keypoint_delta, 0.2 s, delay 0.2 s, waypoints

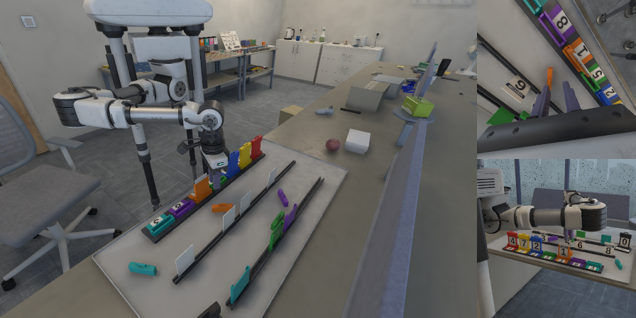R -65 449 529, 0 100 1, -42 -1 91, 26. Base. Camera 567, 1 56 83, 100 -2 0

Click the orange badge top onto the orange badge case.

R518528486489501498512501505 B499500500
